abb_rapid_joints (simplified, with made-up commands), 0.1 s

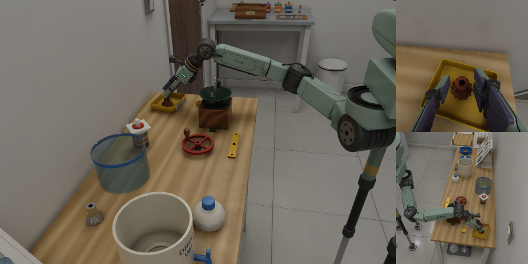R joints 73 89 -71 74 -96 65 -1, 875 -370 66, 68 0 -73, 1 -100 0, 40. Torso joints 538. Base. Camera 573 771 623, 13 -83 -55, -99 -13 -5
MoveAbsJ [73.0,88.8,-71.1,74.1,-96.3,64.8,-0.7], v10, fine, tool0;
g_MoveTo 40.1;
Set_torso [537.7];
Set_base [0.0,0.0,0.0];

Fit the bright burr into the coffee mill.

MoveAbsJ [72.0,91.5,-69.6,73.4,-94.7,66.9,-0.2], v200, fine, tool0;
g_MoveTo 46.1;
Set_base [-0.1,0.1,0.0];
